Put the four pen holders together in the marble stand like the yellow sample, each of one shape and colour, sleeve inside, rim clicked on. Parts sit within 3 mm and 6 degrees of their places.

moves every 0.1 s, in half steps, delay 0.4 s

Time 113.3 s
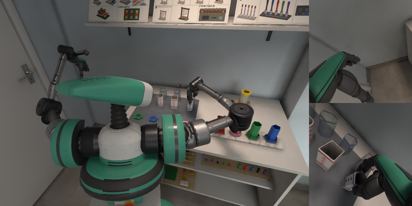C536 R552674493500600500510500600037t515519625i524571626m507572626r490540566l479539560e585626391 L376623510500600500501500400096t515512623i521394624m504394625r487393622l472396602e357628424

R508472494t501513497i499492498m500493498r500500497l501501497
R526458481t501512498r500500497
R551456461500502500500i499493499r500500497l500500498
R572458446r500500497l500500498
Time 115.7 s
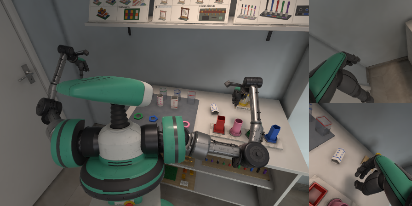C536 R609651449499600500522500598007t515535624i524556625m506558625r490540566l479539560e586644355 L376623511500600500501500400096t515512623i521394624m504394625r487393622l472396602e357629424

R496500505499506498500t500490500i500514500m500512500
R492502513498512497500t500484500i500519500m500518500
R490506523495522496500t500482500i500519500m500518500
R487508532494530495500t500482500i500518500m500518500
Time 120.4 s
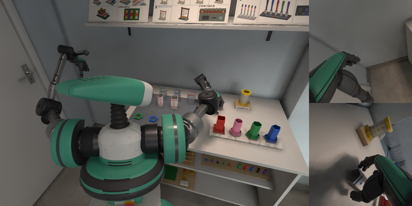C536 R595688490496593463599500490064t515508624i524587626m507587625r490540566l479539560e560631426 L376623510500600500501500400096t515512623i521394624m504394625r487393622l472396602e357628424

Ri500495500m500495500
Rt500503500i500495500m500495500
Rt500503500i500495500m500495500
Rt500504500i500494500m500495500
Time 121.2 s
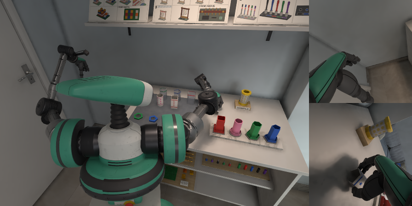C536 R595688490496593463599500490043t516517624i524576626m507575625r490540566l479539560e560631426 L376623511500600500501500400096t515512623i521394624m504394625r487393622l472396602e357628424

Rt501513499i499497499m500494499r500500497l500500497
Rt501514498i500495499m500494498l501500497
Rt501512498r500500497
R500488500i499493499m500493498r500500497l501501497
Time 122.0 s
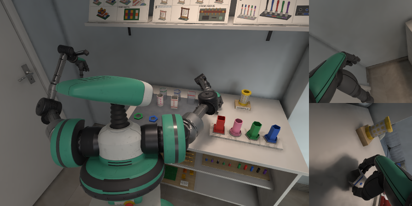C536 R595687490496593463599500490039t515519624i524572625m507574625r490540563l479539557e560631426 L376623511500600500501500400096t515512623i521394624m504394625r487393622l472396602e357628424

R476476488526492505500t501512498r500501497l500500498
R470484487533492507500
R468488487536492508500
R465490487536490508500r500501499l500501499
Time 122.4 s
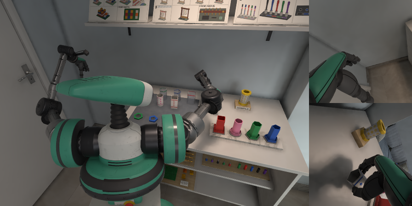C536 R593680490497594467600500491038t515518624i523571625m507573625r490540559l479540554e563627424 L376623510500600500501500400096t515512623i521394624m504394625r487393622l472396602e357628424

R466490485536490508500
R466490485536490508500
R466490485536490508500i500494499r499501499l500501499
R465490487536490508500
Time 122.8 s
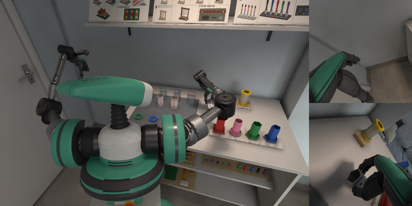C536 R587677488494599490600505498038t515519624i523571626m507573625r490541557l479540552e575624411 L376623510500600500501500400096t515512623i521394624m504394625r487393622l472396602e357629424

R465492487536490508500
R465492487536490508500
R466494485536492508500
R466494485536490508500
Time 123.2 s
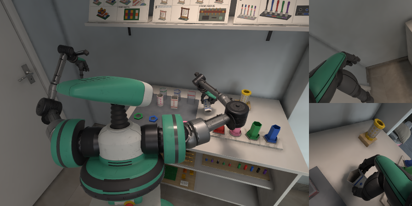C536 R579675487490598516599509507038t515519624i524571626m507573625r490542556l478541551e583627397 L376623510500600500501500400096t515512623i521394624m504394625r487393622l472396602e357629424

R466494485536490508500
R468494487536490508500
R468496487536490508500
R468496487535490506500
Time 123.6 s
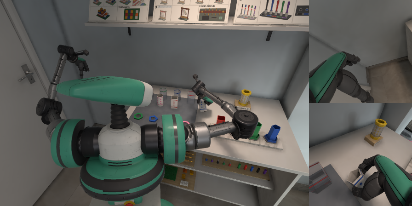C536 R572673485484590541598510516038t515519624i524571626m507573625r490542556l478542551e587630384 L376623510500600500501500400096t515512623i521394624m504394625r487393622l472396602e357629424

R466496488535490506500
R466496488536490508500
R466496488536490508500e497516460 Le501500502
R466496488536490508500
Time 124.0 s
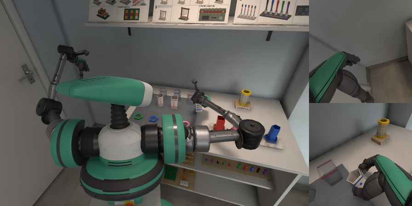C536 R565672483477575561596509526038t515519624i524571626m507573625r490542556l478542551e588633372 L376623510500600500501500400096t515512623i521394624m504394625r487393622l472396602e357629424

R467496490536490508500
R473502491530492507500
R480506493524494505500
R486516495514496502500
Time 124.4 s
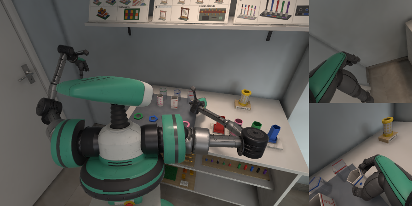C536 R557670482469556577594505535038t515519624i524571626m507573625r490542556l478542551e588635363 L376623510500600500501500400096t515512623i521394624m504394625r487393622l472396602e357629424

R493526498
R499524498503498500500
hold
R502502499500500500500
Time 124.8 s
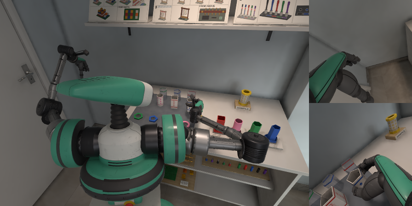C536 R551670481463539584592500540038t515519624i524571626m507573625r490542556l478542551e587637359 L376623510500600500501500400096t515512623i521394624m504394625r487393622l472396602e357629424

hold
hold
hold
hold
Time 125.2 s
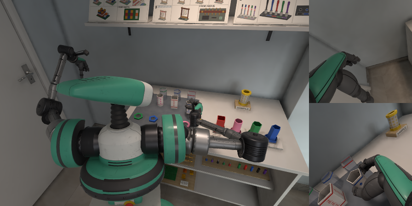C536 R551674480462537585591500541038t515519624i524571626m507573625r490542556l478542551e588637360 L376623510500600500501500400096t515512623i521394624m504394625r487393622l472396602e357629424

R498500501
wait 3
R500504500
R500510500
R502512499
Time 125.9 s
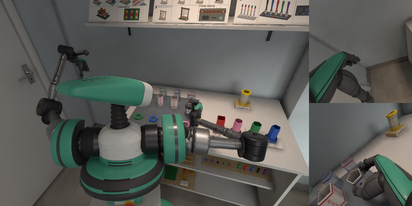C536 R551674481462537585591500541038t515519624i524571626m507573625r490542556l478542551e588637360 L376623510500600500501500400096t515512623i521394624m504394625r487393622l472396602e357629424

R502512499e497508500
hold
Rt501509499i500496499m499496499r500501500
Rt500503500i500499500m500499500r500501500
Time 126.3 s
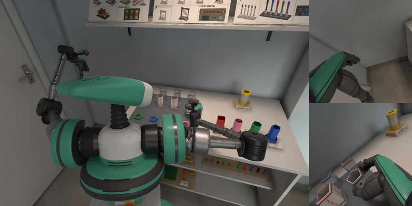C536 R551676481462537585591500541038t515519624i524571626m507573625r490542556l478542551e588637361 L376623510500600500501500400096t515512623i521394624m504394625r487393622l472396602e357629424

Rt500499500i500501500m500501500r500499500
Rt500499500i500501500r500499500
Rt500498500i500502500m500502500
Rt500498500i500502500m500502500
Rt500495500i500507500m500506500r500500501l500499501
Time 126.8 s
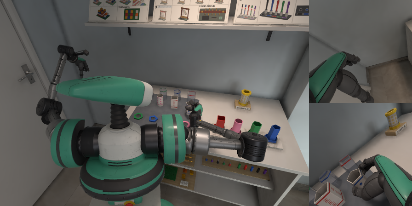C536 R551677481462537585591500541039t515518624i524571626m506573625r490543556l478542551e588638361 L376623510500600500501500400096t515512623i521394624m504394625r487393622l472396602e357629424

Rt500490500i500513500m500511500r500498503
Ri500513500m500510500r500499506l501498505
Rr500499504l501499504
Rt500498500r500500503l501498504
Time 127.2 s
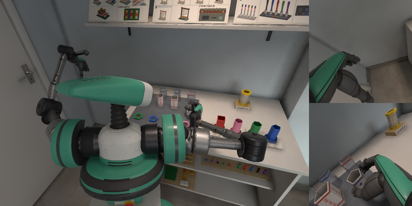C536 R551677481462537585591500541044t515516624i524573626m507576625r490542556l478542551e588638361 L376623510500600500501500400096t515512623i521394624m504394625r487393622l472396602e357629424

Ri499500500r500500502l501498503
R500496500r500500502l501499503
R502482496r500500502
R503466490t500503500i500499500m500497500r500500503l500501502
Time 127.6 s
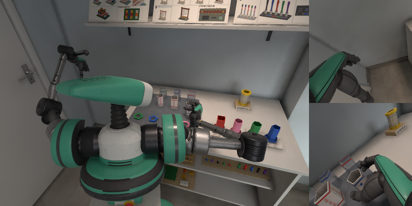C536 R551677481462537585591500541065t515507624i524587626m507586625r490540561l479540555e588638361 L376623510500600500501500400096t515512623i521394624m504394625r487393622l472396602e357629424

R504454489498498497500t500505500i500497500m500495500
R502452493495494494500t500505500i500497500
R503464498490490487500t500505500i500496500m500496500
R501482502487486482500t500504500i500496500
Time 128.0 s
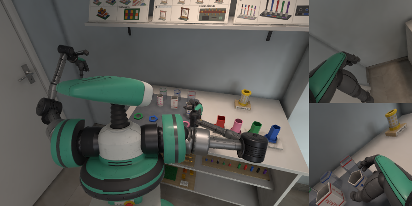C536 R551675480462537585591500541066t515506624i523587626m507587625r490540564l479538558e587638360 L376623511500600500501500400096t515512623i521394624m504394625r487393622l472396602e357629424

R500492503484482479500i500496500
R499492506483480478500t500504500i500499500m500497500
R501490504482478476500t500501500i500499500m500499500
R498490504482478473500
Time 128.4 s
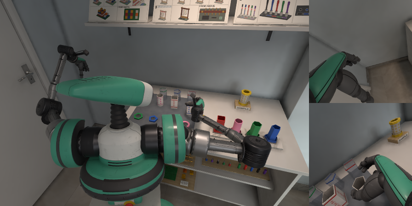C536 R552667479460544581589497546056t515512624i523583626m507581625r490540566l479539559e587637355 L376623510500600500501500400096t515512623i521394624m504394625r487393622l472396602e357629424

R498492504482478473500t500499500
R499492506481478474500
R499492506481478474500
R498492507481478474500
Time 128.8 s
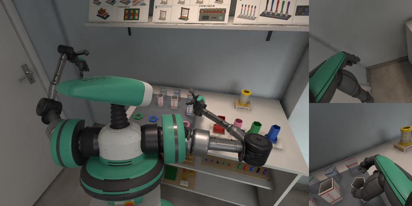C536 R552666479458558569581491557050t515515624i523581626m507579625r490540566l479539559e587635355 L376623510500600500501500400096t515512623i521394624m504394625r487393622l472396602e357629424

R496492505481480474500
R495494506481480474500
R495494506481478474500
R495494506481478474500
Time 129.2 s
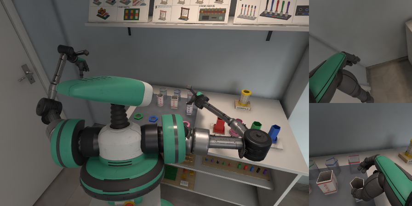C536 R551665480461577551567486573051t515514624i523581626m507580625r490540566l479539559e587633358 L376623510500600500501500400096t515512623i521394624m504394625r487393622l472396602e357629424

R498492507482478473500
R498494507481478474500
R495494506479478473500
R495494506481480474500
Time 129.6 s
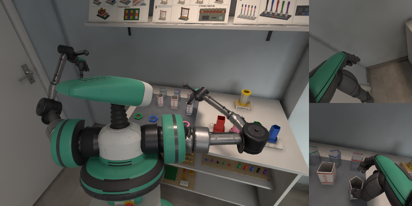C536 R551664480470589533552486584051t515514624i523581626m507580625r490540566l479539559e588631365 L376623510500600500501500400096t515512623i521394624m504394625r487393622l472396602e357629424

R495496504483482478500
R495498504486484481500
R497498502488486481500
R498500504489488486500
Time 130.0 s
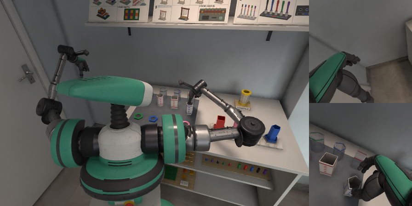C536 R550663481483597516536491593051t515514624i523581626m507580625r490540566l479539559e588630374 L376623510500600500501500400096t515512623i521394624m504394625r487393622l472396602e357629424

R497504502492490489500
R497508502494492492500
R498506501
hold
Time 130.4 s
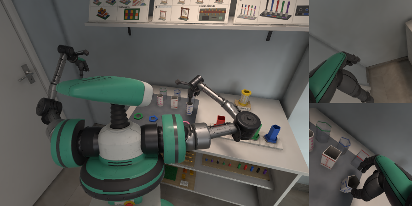C536 R550663481494600505526497597051t515514624i523581626m507580625r490540566l479539559e587630381 L376623510500600500501500400096t515512623i521394624m504394625r487393622l472396602e357629424

hold
R500514497
R500526497
R499534498
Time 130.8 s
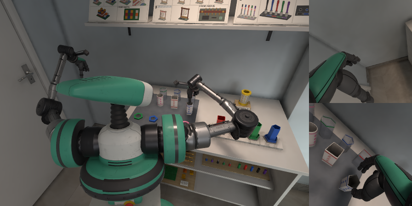C536 R550664482500600500520500598051t515514624i523581626m507580625r490540566l479539559e587630385 L376623511500600500501500400096t515512623i521394624m504394625r487393622l472396602e357629424

R500536500
R500534500
R502528499
R500514500
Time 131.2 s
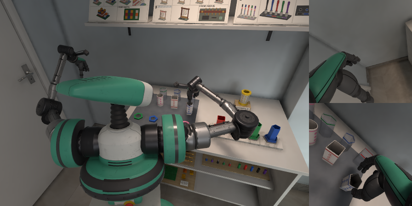C536 R550668482500600500520500598051t515514624i523581626m507580625r490540566l479539559e587630384 L376623510500600500501500400096t515512623i521394624m504394625r487393622l472396602e357629424

hold
hold
Rt500503500i500497500m500497500
Rt500505500i500495500m500495500
